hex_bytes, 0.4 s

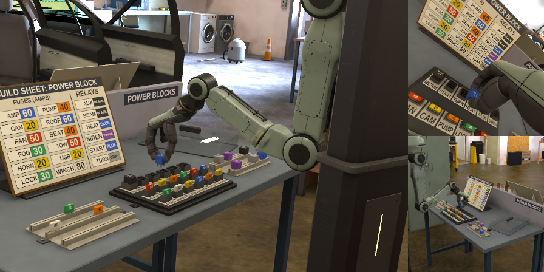R -92 517 1700, 1 100 0, -81 0 59, 21, tips 19 35 148, 30 75 150, 9 76 149, -13 51 68. Base. Camera 613, 2 25 97, 100 -8 0

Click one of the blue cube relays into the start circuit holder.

AE98CA8C6800800800F1780080080080080080080080080080080B7F0800800800
